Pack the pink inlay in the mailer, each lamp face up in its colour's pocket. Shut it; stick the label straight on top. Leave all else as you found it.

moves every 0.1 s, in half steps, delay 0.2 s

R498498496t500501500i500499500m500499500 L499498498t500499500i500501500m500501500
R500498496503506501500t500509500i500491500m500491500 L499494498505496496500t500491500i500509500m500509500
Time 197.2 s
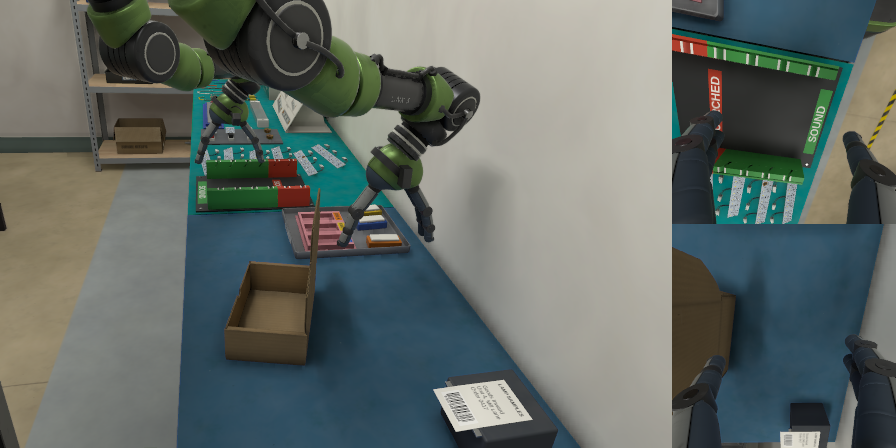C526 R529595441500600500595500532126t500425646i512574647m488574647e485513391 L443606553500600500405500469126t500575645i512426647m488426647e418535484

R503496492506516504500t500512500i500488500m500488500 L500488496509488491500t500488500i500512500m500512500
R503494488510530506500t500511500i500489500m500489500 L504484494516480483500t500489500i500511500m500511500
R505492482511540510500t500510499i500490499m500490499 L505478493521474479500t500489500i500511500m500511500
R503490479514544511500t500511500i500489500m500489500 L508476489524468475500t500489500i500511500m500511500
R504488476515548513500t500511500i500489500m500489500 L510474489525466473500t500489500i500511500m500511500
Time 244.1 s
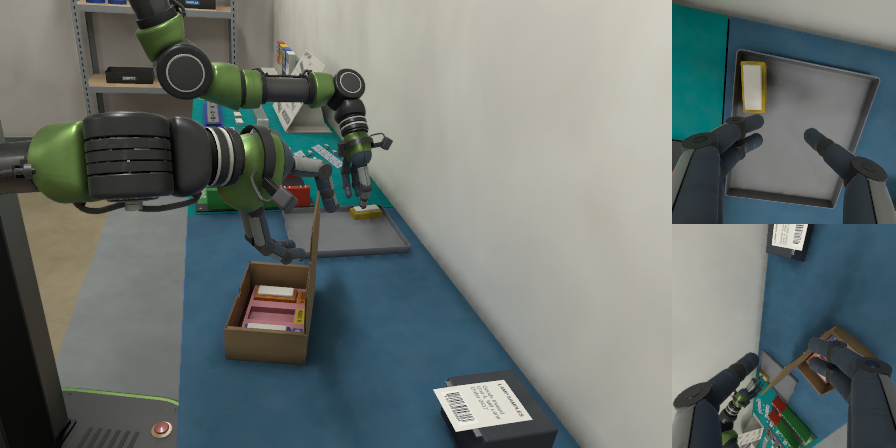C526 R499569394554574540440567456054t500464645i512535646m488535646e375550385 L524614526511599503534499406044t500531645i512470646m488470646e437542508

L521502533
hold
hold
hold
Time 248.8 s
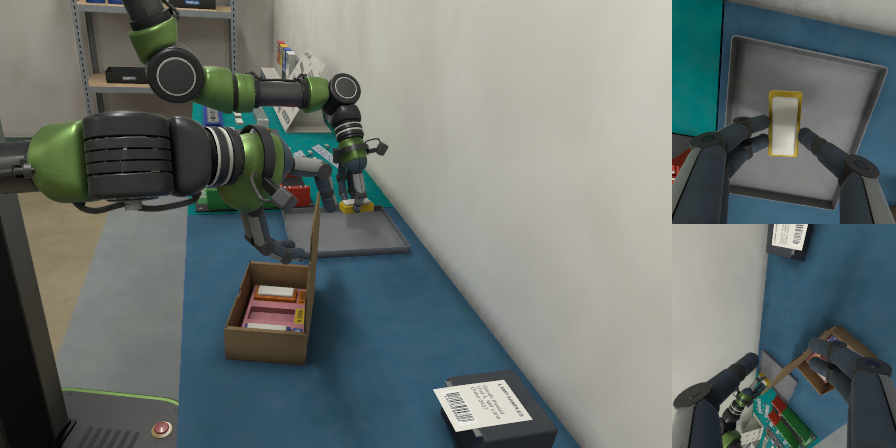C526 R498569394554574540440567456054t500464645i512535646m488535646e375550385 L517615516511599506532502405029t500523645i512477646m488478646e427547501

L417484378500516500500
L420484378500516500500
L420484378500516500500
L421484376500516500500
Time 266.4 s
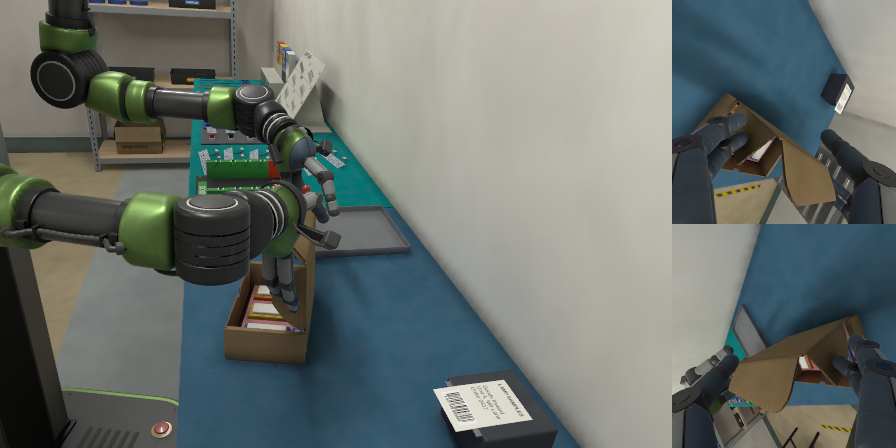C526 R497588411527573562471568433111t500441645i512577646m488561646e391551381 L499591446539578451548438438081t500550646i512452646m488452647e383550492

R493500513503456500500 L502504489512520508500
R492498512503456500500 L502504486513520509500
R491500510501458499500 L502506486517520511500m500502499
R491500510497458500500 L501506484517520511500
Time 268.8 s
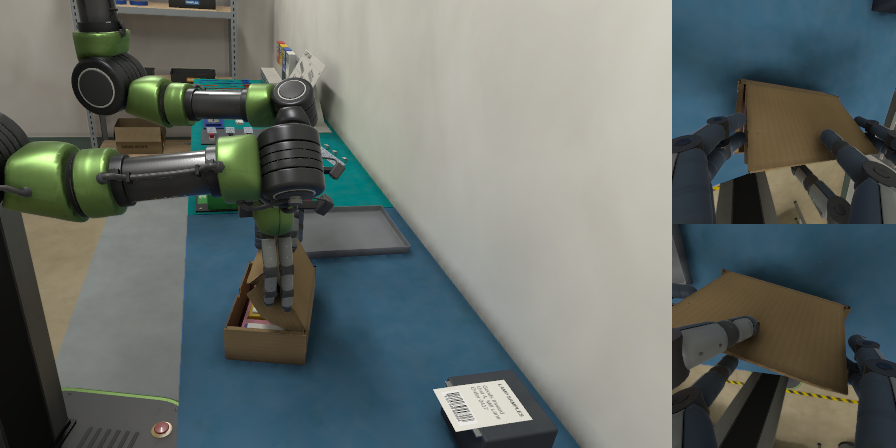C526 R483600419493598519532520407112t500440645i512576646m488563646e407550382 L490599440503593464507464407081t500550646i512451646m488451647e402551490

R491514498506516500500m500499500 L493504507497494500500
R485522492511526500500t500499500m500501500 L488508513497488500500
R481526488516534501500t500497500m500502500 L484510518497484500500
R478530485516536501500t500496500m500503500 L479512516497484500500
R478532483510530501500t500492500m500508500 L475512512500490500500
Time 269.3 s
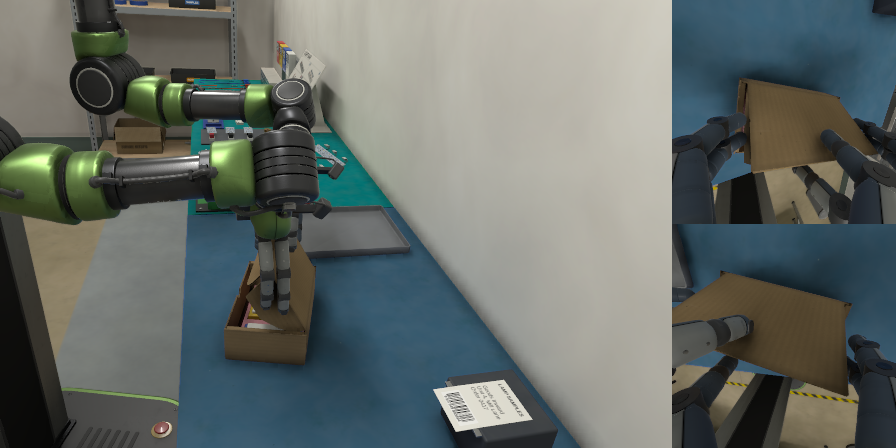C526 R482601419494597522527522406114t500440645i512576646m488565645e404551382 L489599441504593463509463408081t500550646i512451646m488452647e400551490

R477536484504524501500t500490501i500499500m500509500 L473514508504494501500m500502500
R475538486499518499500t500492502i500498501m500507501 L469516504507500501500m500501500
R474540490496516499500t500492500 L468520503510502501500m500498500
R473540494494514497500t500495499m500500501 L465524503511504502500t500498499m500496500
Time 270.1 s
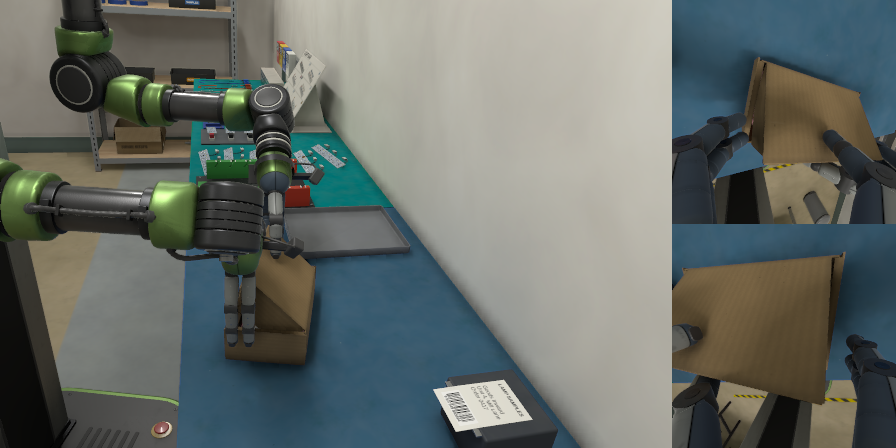C526 R474612415499596528505528404126t500422645i512575647m488575646e390551380 L482604444505595468515468407083t500552645i512451646m488453647e391551492

R486532501t500501500 L475534501t500495500
Rt500502500
Lt500495501
Rt500501500 Lt500494501
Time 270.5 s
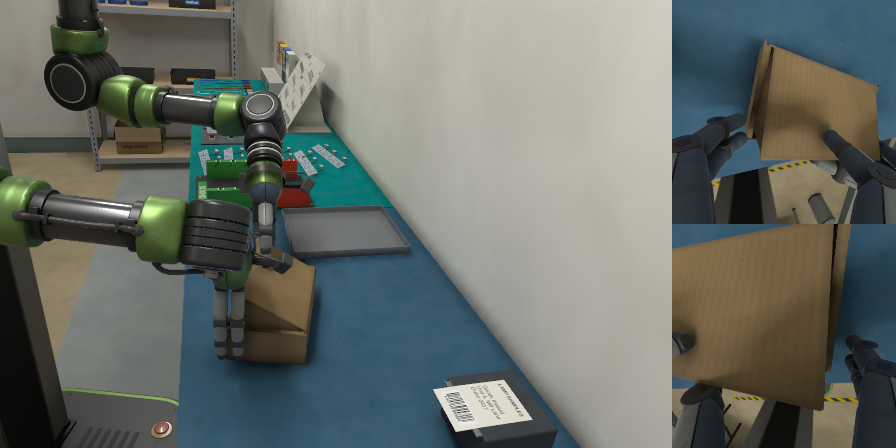C526 R471618415500596527503527404126t500422645i512574646m488575646e388551380 L478609444504596471514471405083t500552645i512451646m488452647e389551493

R501498499t500501500
Lt500493501
hold
L493506502t500492501
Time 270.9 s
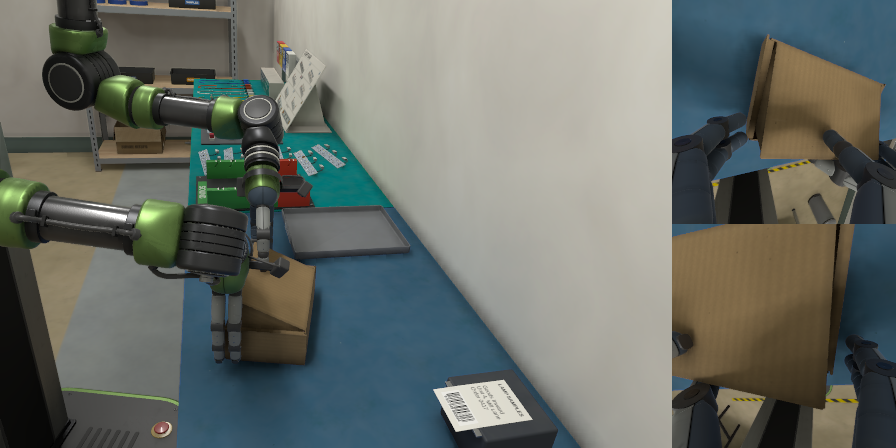C526 R470619415500596527504527404126t500424645i512574646m488575646e387551380 L477610444505596471515471405083t500552645i512451646m488452647e388551493

Rt500503500i500498500m500497500
R494492492501504499500t500511500i500490500m500489500 L490512502504504501500t500492501
R481484482504506498500t500513500i500488500m500487500 L485518502507504501500t500491501
R476472470508512497500t500513500i500488500m500488500 L482526502509504502500
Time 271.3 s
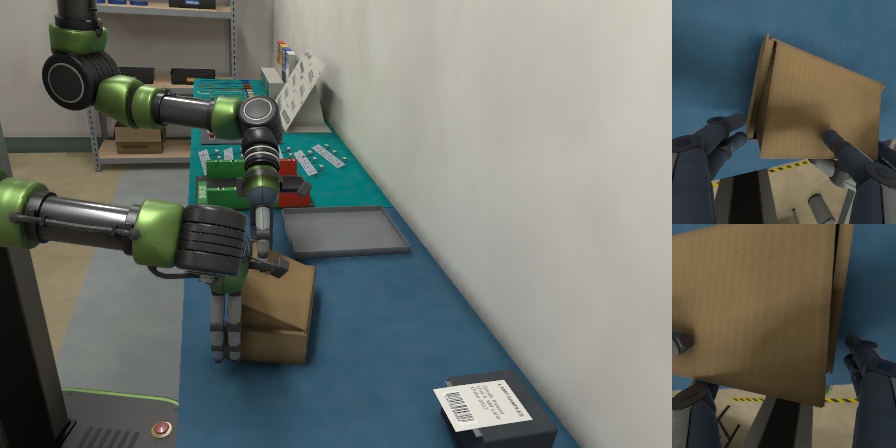C526 R470619415500596527504527404126t500427645i512571647m488571647e387551380 L477610444504596471515471405082t500551646i512451646m488452647e388551493

R480460463514520494500t500512500i500489500m500488500 L482528502
R491456462517524491500t500512500i500489500m500488500 L485530502t500494500
R507454466519528488500t500512500i500489500m500488500 L487532502
R520456469519528488500t500512500i500489500m500488500 L490532502503502500500t500497500
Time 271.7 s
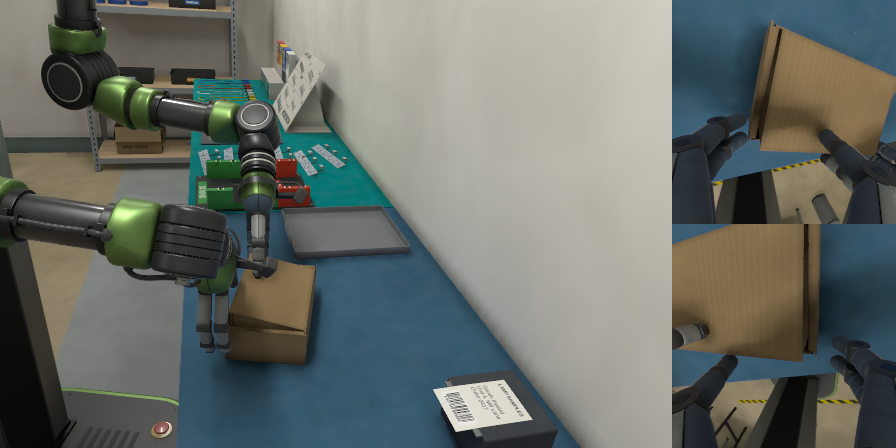C526 R467614410505595532496532405095t500443645i512556647m488555647e380551381 L475614444503597474514474404078t500547646i512451646m488452647e387551493

R528460469519528485500t500512500i500489500m500488500 L493534502t500498500
R535464470519528485500t500512500i500488500m500488500 L494528500t500499500
R538470470518528486500t500512500i500488500m500488500
R541474470518528486500t500512500i500488500m500488500 L499488501t500500499
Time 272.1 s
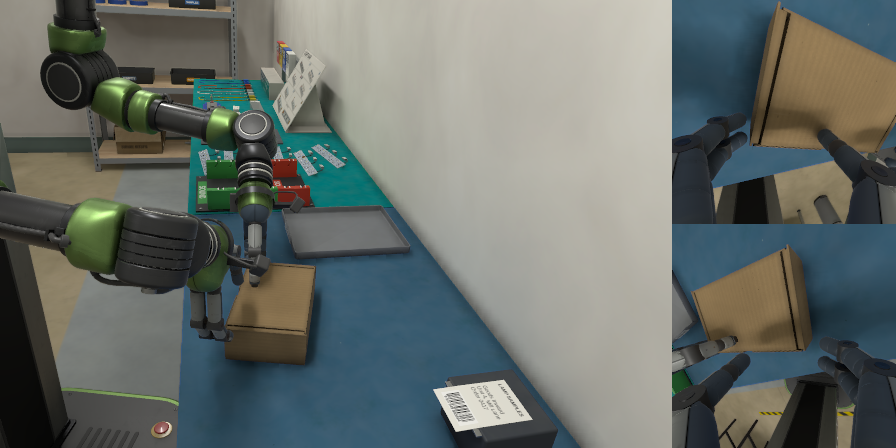C526 R471608406516591540487542410071t500456645i512545647m488543647e377550383 L474618445503597475513474404078t500546646i512451646m488452647e387551493

R544480467518528486500t500512500i500488500m500488500 L501456501501504501500t500501500
R548486465518528486500t500512500i500488500m500488500 L521430500493510502500
R551492462516530488500t500512500i500488500m500488500 L545422501482520499500t500503500
R554500462516530488500t500502500i500498500m500498500 L560434503474526498500
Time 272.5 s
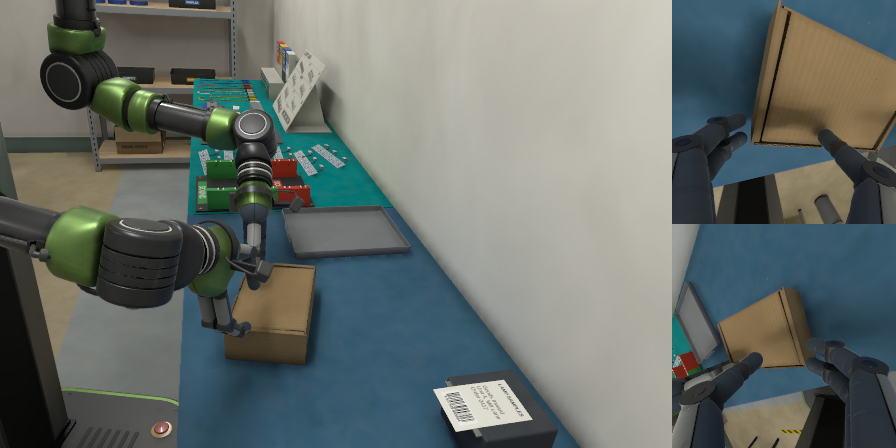C526 R478604401528585545477552418044t500470646i512531647m488530647e376550385 L474616445503597474512474404078t500547645i512451646m488452647e387551493

R556506459515530489500t500510497i500492498m500492498 L563448506472528498500
R558510458514532488500t500503500i500495500m500497500 L547464505479522500500
R558512458514532488500t500509497i500492498m500493498
R558512458514532488500t500498502i500501501m500501501
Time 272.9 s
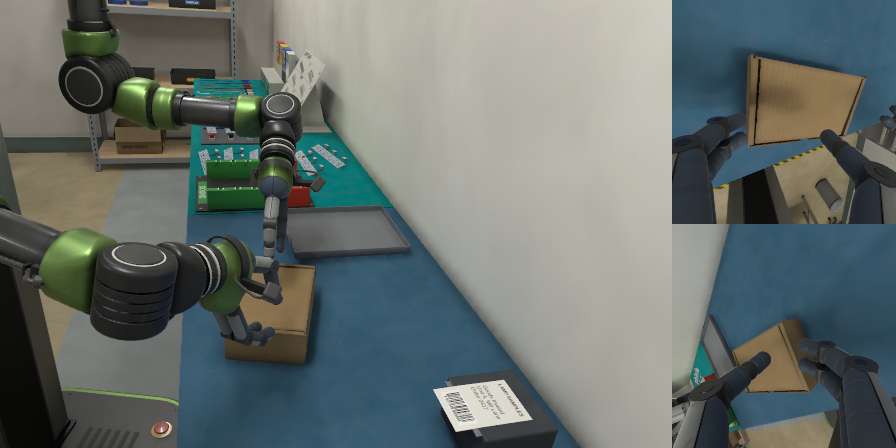C526 R487604395541578547468560427026t500479644i512523646m488521646e379550385 L482606445499593462500462407080t500549645i512451646m488452647e396551491

R556510456515532489500t500503500i500497500m500498500
R556510456515530489500t500509497i500492498m500493498
R558510458515532489500t500499500i500499500m500500501
R559510459514532488500t500496501m500502501
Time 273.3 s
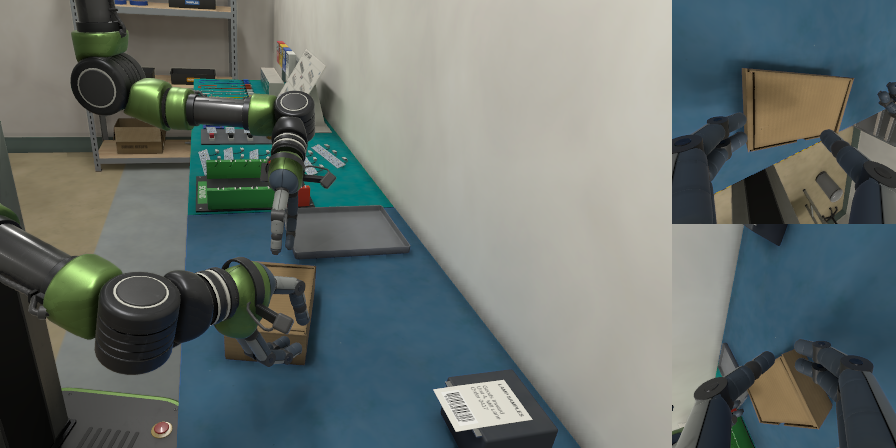C526 R498606388554571545459569440016t500484644i512517646m488517646e385551384 L485604445498591459496459409080t500549645i512451646m488452647e401551490

R559510459514532488500
R559510459515532489500
R558510458515532489500
R558510458514532491500
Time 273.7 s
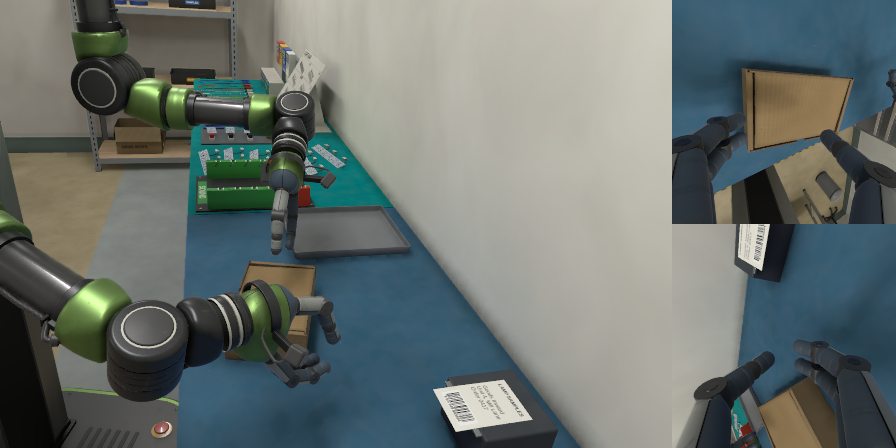C526 R508608381566564540455576453021t500480645i512518646m488519647e390551382 L485604445497591459497459409080t500549645i512451646m488452647e401551490

R558510458514532491500
R558508458514532491500
R558508458515532492500
R558506458515532492500
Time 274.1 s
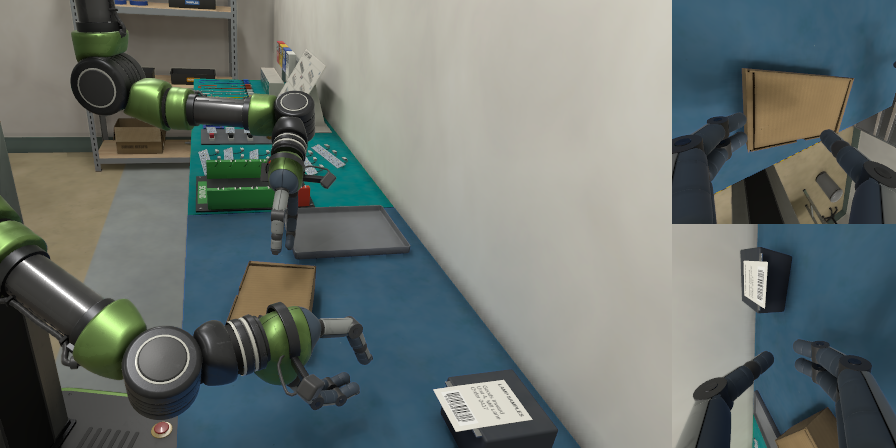C526 R516609375574558534452581466021t500480645i512518646m488519647e394551380 L485604445498591459497459409080t500549645i512451646m488452647e401551490

R558506458515530492500
R551504462512528492500
R542504468510524495500
R529502477506518497500
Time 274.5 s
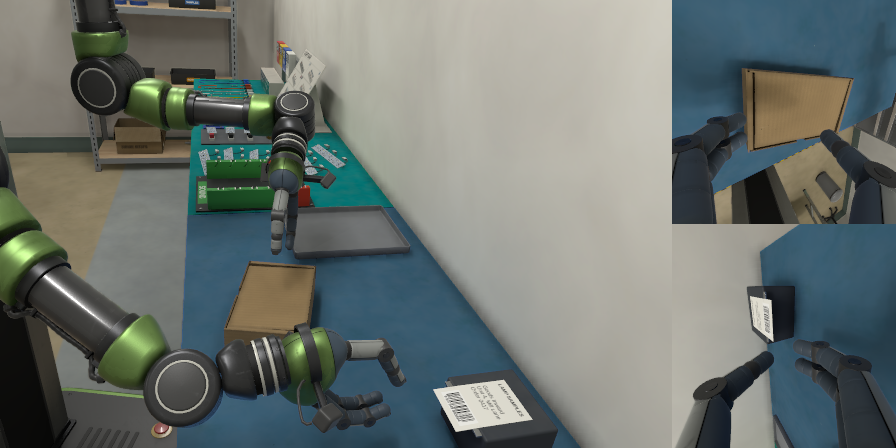C526 R527610368582552525451586483021t500480645i512518646m488519647e404551376 L485604445498591459497459409080t500549645i512451646m488452647e401551490

hold
R505498494
hold
hold
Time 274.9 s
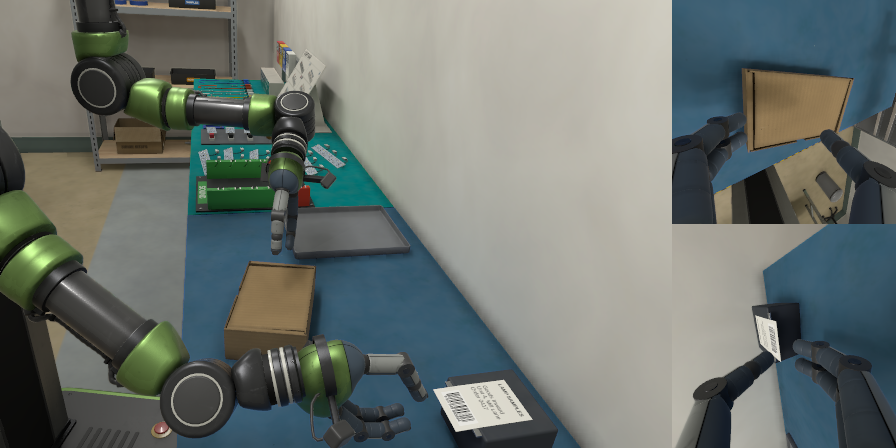C526 R530611365584550520451587489021t500480645i512518646m488519647e407550375 L485604445498591459497459409080t500549645i512451646m488452647e401551490

hold
R516508506t500501500i500499500m500498500 Lt500498500i500502500m500501500
R535518515501498499500t500502499m500498499 Lt500490500i500511500m500510500
R558524523t500509497i500493498m500492498 Lt500488500i500512500m500512500
R570524524t500502499i500499499m500498499 Lt500488500i500512500m500512500
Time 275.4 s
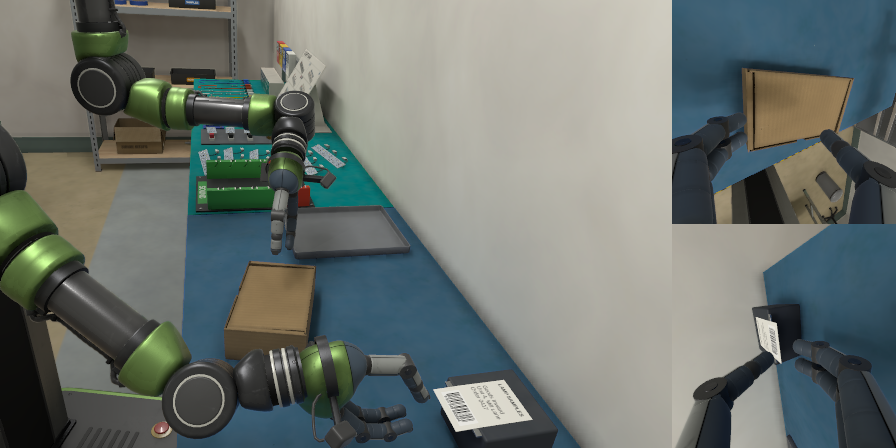C526 R531611365584550520451587489021t500480645i512518646m488518647e407550375 L485604445498591459497459409079t500548645i512452646m488452647e401551490

R567516521t500508497i500494498m500493498 Lt500488500i500512500m500512500
R553508516t500499501i500500501m500500501 Lt500488500i500512500m500512500
R533502511t500505499i500495499m500495499 L499498501t500488500i500512500m500512500
Rt500497502i500502501m500501501 Lt500488500i500512500m500513500
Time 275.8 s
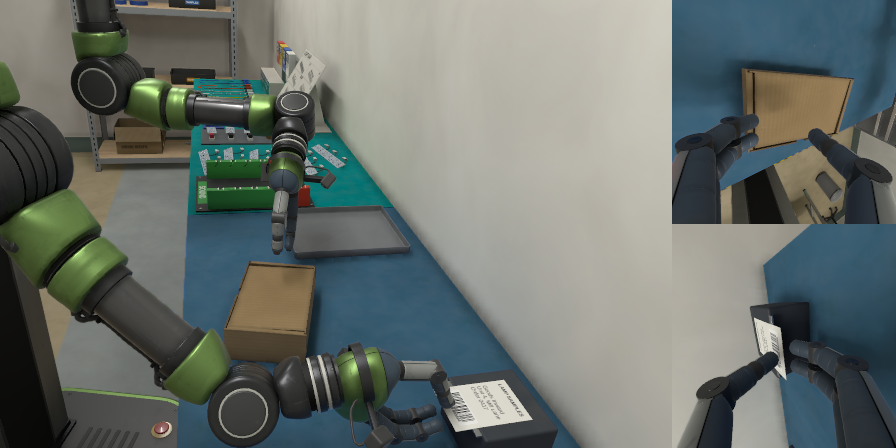C526 R543615368584549521452587489008t500487643i512513645m488512645e425545372 L485604445497591459497459409047t500532646i512468646m488468647e401551490

Rt500496502i500503501m500503501 Lt500488500i500512500m500513500
Lt500498500i500501500m500501500
Ri500502501 Lt500495498i500504499m500504498
Lt500496500i500503500m500504500
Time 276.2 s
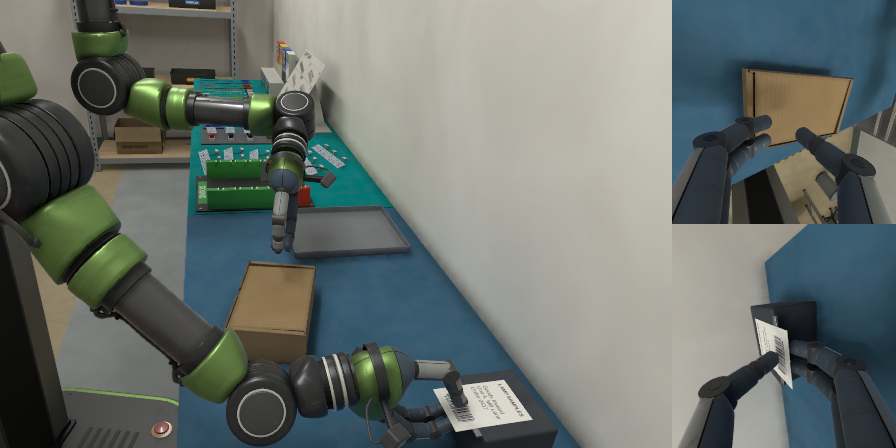C526 R545615369584549521452587489014t500484645i512515646m488514646e428544371 L485604445498591459497459409021t500519646i512481647m488481647e401551490

Lm500505500
Li500504501
Rt500501500i500499500m500499500 Lt500498499i500503499m500503499
Rt500505500i500496500m500495500 Lt500500501i500502500m500501500
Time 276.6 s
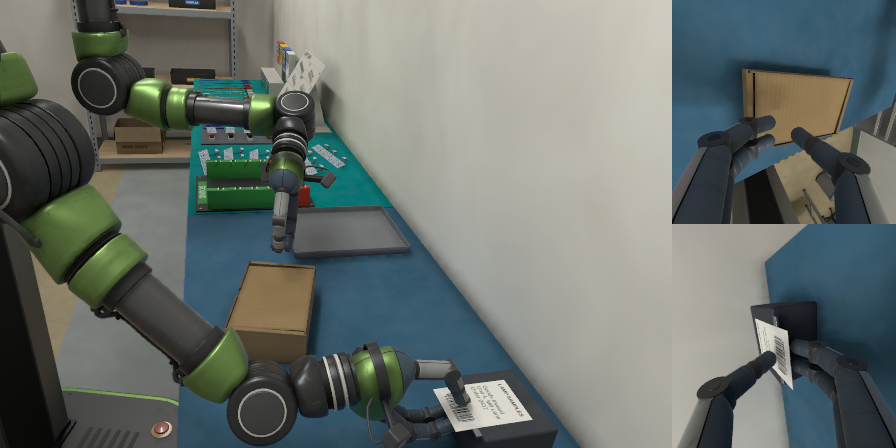C526 R545615369584550521452587489015t500483645i512516646m488515646e428544371 L485604445497591459497459409015t500516645i512483647m488484647e401551490

R499498499499498499500 Lt500501500
Rt500505500i500496500m500495500 Lt500501500
Rt500505500i500495500m500495500
Rt500505500m500495500
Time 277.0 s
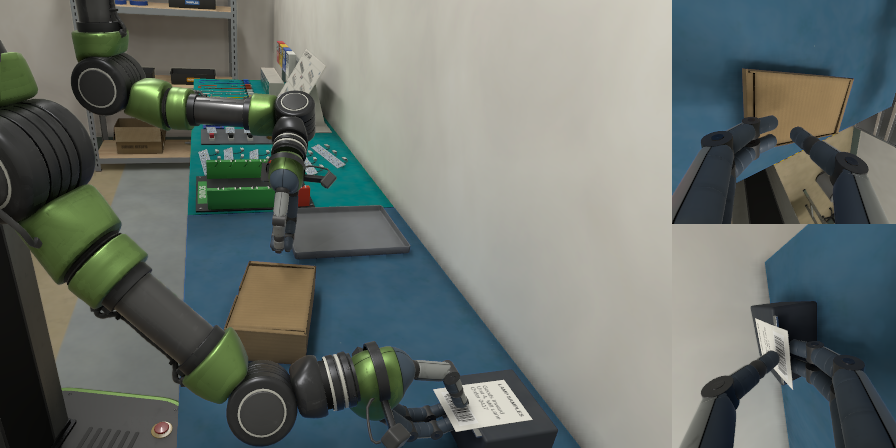C526 R545615369584549521452587488007t500487645i512512646m488511646e428544371 L485604445498591459497459409014t500516646i512485647m488485647e401551490

Rt500505500i500495500m500495500
R496494502t500502500i500495500m500495500
R494490500t500499500i500495500m500500499
R490486499t500505498i500498499m500497498
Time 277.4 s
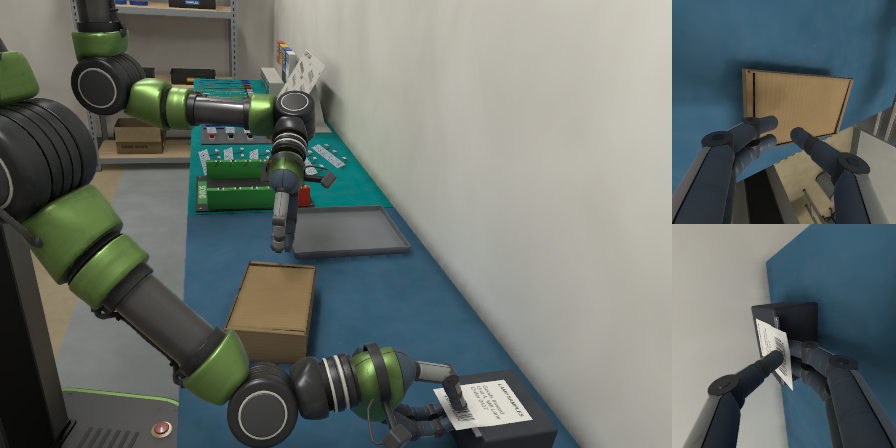C526 R545615369584549521452587488000t500491646i512508647m488508647e429544371 L485604445498591459497459409014t500516645i512485647m488485647e401551490

R489482498t500510495i500496497m500494497
R481476497t500515493i500494496m500490496
R474470495i500493496
R460456499500496500500t500511495i500492497
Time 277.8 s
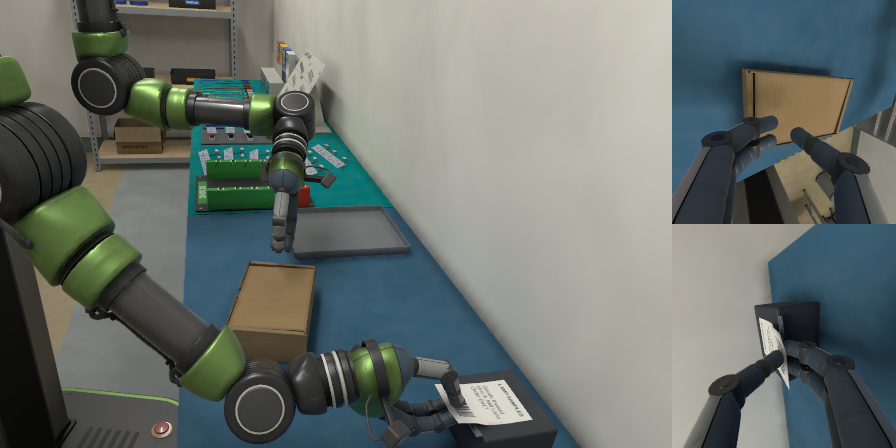C526 R544613369584549521452587488000t500493645i512507646m488506646e425545372 L485604445497591459497459409014t500516645i512485647m488485647e401551490

R445442504500490497500t500510495
R433442523501480496500t500507497i500494498m500494498
R425454543501468496500
R428472561501458496500m500494497
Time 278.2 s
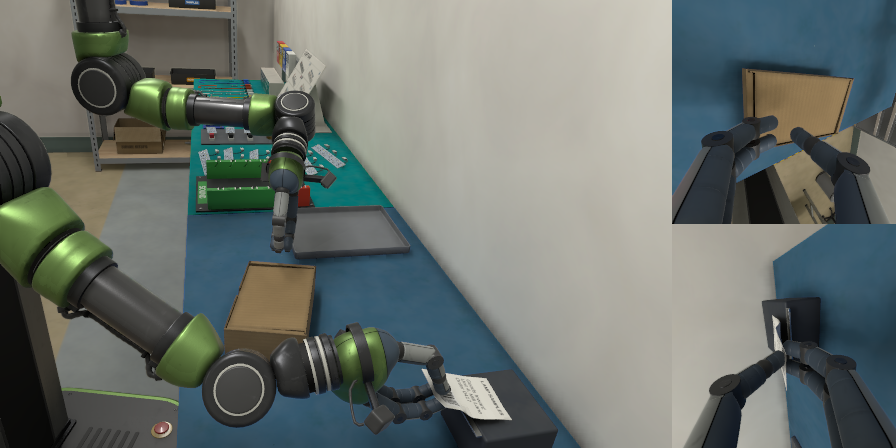C526 R537606369584549525453587486000t500494645i512507646m488506646e411550375 L485604445497591459497459409014t500516645i512485647m488485647e401551490

R431488570501454496500t500509496i500493497m500493497
R434496572501452499500t500510495i500492496m500492496
R435498571501450499500t500511495i500491496m500491496
R435496568501450499500
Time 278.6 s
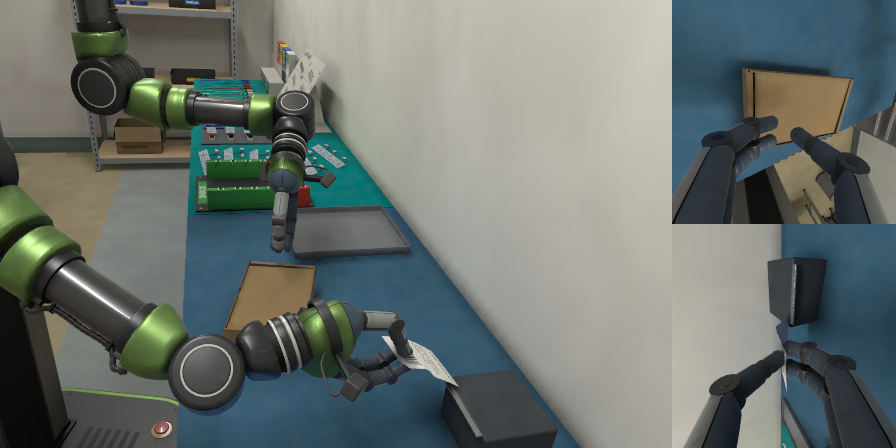C526 R526602380577547543459588476000t500493645i512507646m488505646e404551376 L485604445498591459497459409014t500516645i512485647m488485647e401551490

R436494564501450499500
R435494562500452500500
R436492561500452500500
R436494561499452501500
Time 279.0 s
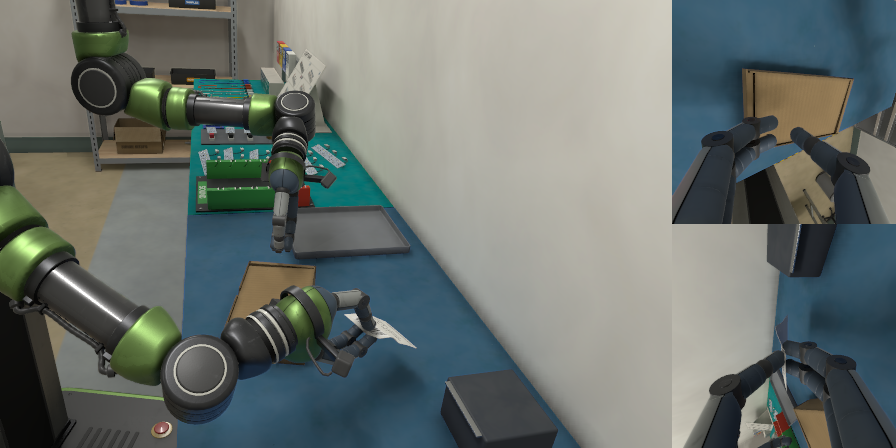C526 R516602390563546562467589467000t500494645i512507646m488505646e403551376 L485604445498591459497459409014t500516645i512485647m488485647e401551490

R436494561499450501500t500509496i500493497m500492497
R435496560499450501500t500510495i500492496m500491496
R433496561497450500500
R430496561497450500500
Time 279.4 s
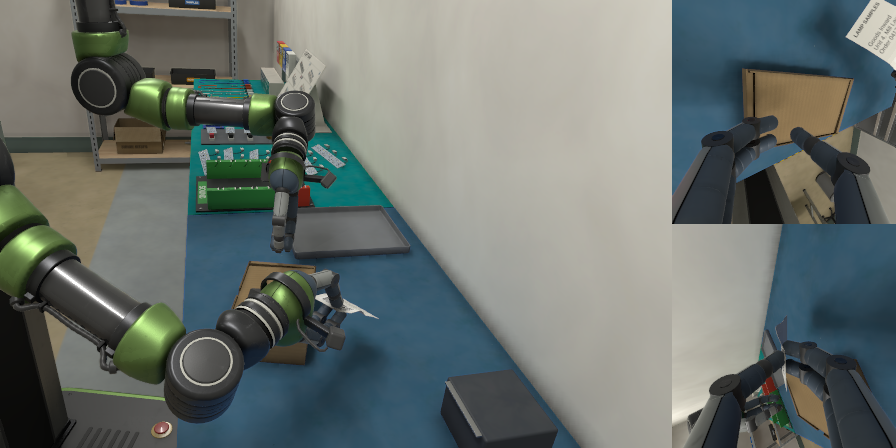C526 R505601400545547576477588459000t500494645i512507646m488505646e404551376 L485604445498591459497459409014t500516645i512485647m488485647e401551490

R432496562497452500500i500492497
R432494562499452501500
R432494562497452503500t500507497i500495498m500494497
R439494558497456503500
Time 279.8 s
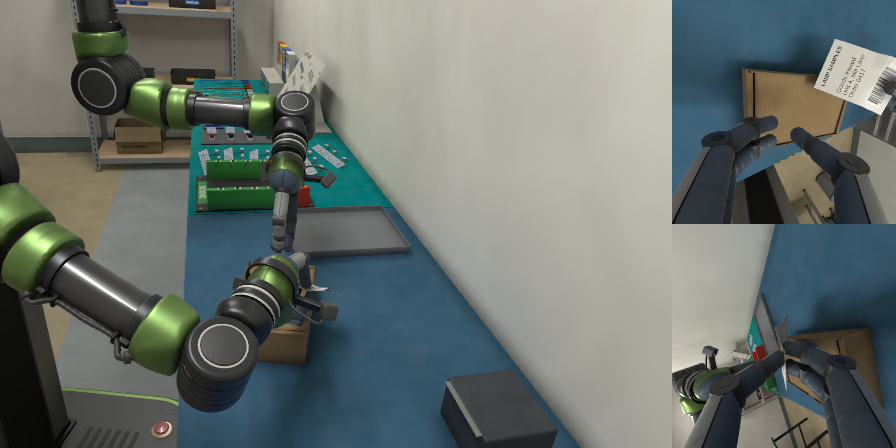C526 R494601410524549584488587453000t500494645i512507646m488505646e405551377 L485604445498591459497459409014t500516645i512485647m488485647e401551490

R447494549497462503500
R462494536499474501500
hold
hold
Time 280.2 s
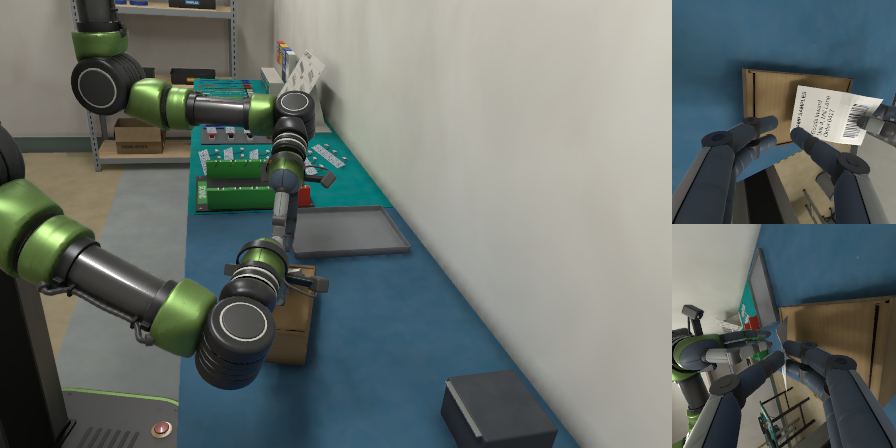C526 R485600418505550586497587450000t500493645i512507646m488505646e406551378 L485604445497591459497459409014t500516645i512485647m488485647e401551490

hold
R497500500500498500500
hold
hold
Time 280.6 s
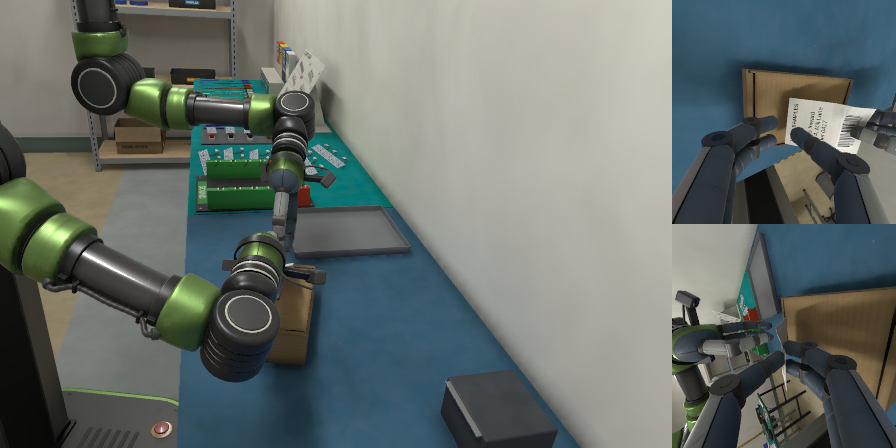C526 R484600419503550587498587450000t500493645i512507646m488505646e406551378 L485604445498591459497459409014t500516645i512485647m488485647e401551490

R501522501
R506546503 L498502496
R506558503500498500500 L499512475499500499500
R503556503 L501526449497498497500
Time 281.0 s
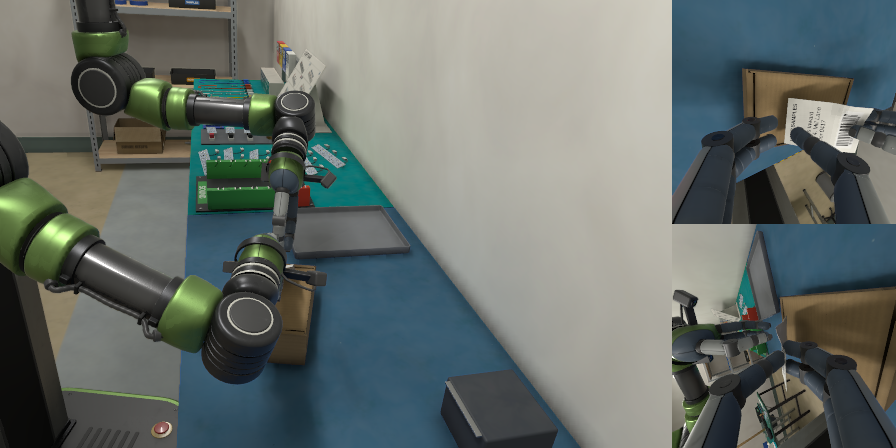C526 R485602420502550587499587450000t500493645i512507646m488505646e408550377 L485604445498591459497459409014t500516645i512485647m488485647e401551490

R500536500 L500542441
L499552448
R497506500 L497552468
L498542482
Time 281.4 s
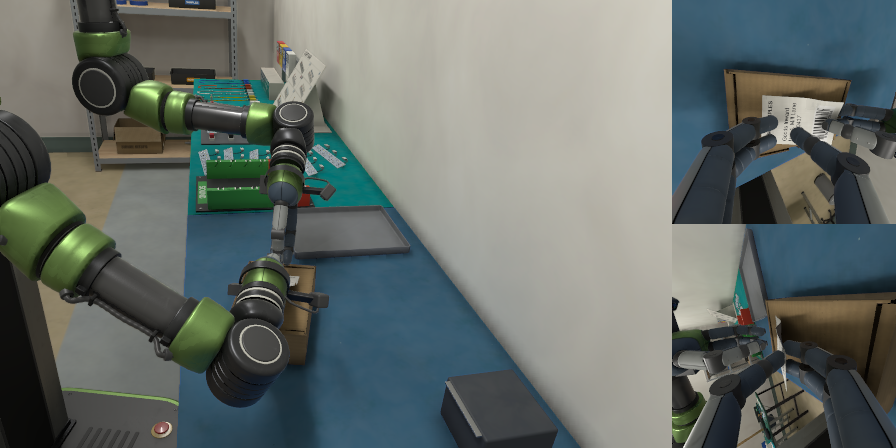C526 R485609420501550587499587450000t500493645i512507646m488505646e413549376 L485608438498591458497458409014t500516645i512485647m488485647e402551490

L498526493
hold
Ri500494497m500492496
hold
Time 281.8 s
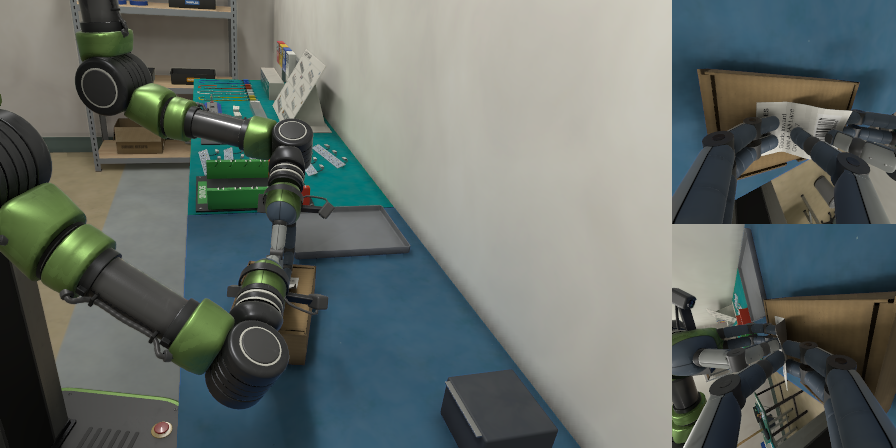C526 R485610420501550587499587450000t500493645i512507646m488506646e414549376 L485614435499591458497458409011t500516645i512487646m488488646e404551490

Lt500500501m500497502
Ri500495498 Li500497502m500496502
Lm500495502
Li500496502
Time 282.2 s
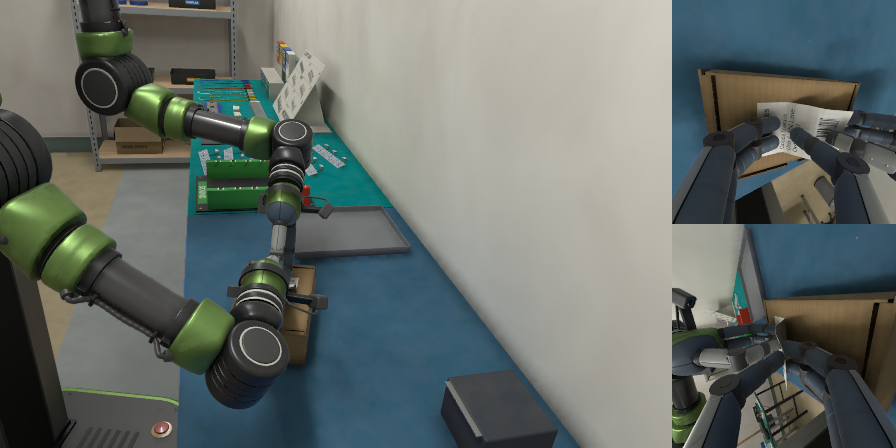C526 R485610420501550587499587450000t500493645i512506645m488506646e414549376 L485614435499591458497458409011t500515645i512488645m488488645e404551490

Rt500503499i500497499m500496499 Lm500494502
Rt500499500i500499500m500499500 L497506494i500495502
Rt500498500i500501500m500502500 Lm500493503
Rt500497500i500503500m500503500 L497506492i500494502
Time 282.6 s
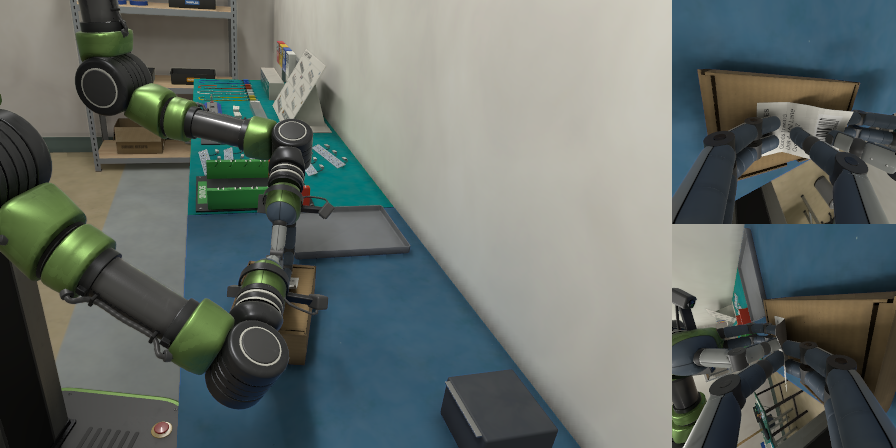C526 R485610420501550586499587450000t500493645i512507646m488506646e414549376 L485614435499591458497458409010t500515646i512488646m488488645e404551490

Rt500497500i500505500m500504500 Li500494503m500494503
Rt500493500i500508500m500508500 Lt500502501i500494503
Rm500510501 Lt500501500
Rt500495500i500505501m500510501
